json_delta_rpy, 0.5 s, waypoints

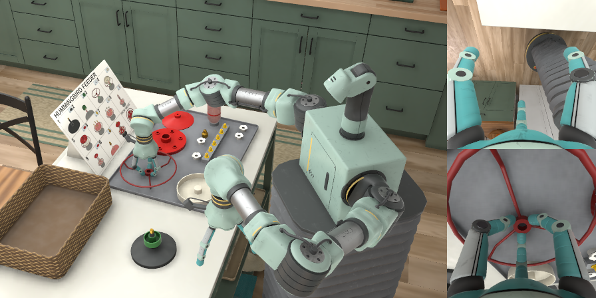R 532 -535 19, 0 0 -100, -99 -14 0, 27, tips 0 -20 146, 18 11 146, -19 12 146. L 429 142 324, 0 0 -100, 0 -100 0, 142, tips 0 82 147, 71 -41 147, -71 -41 147. Base. Camera 690 1013 1362, -22 -75 -63, -96 27 1

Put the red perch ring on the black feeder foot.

{"right": {"position": {"x": 1.1, "y": 6.8, "z": 35.4}, "grip": 0.08, "thumb": {"thumb_x": 0.0, "thumb_y": 8.0, "thumb_z": -3.0}, "index": {"index_x": -9.0, "index_y": -5.0, "index_z": -4.0}, "middle": {"middle_x": 9.0, "middle_y": -6.0, "middle_z": -4.0}}, "left": {"rotation": {"roll": 0.0, "pitch": -0.1, "yaw": 0.0}}, "base": {"forward": 0.0, "left": -0.1, "turn_left": 0.0}}
